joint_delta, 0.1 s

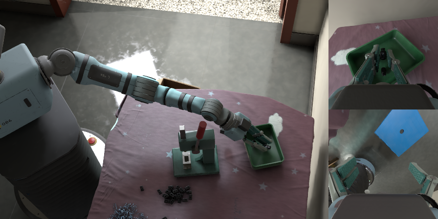R joints 68 21 46 9 -115 -16, 521 -387 70, 0 0 -100, 0 -100 0, 120. L joints 51 43 34 23 -39 3, 566 666 36, 65 48 -59, 59 -81 0, 18. Torso joints 131. Camera 1072 126 1524, -48 19 -86, 52 85 -10

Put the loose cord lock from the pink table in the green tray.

L499499499493502508512
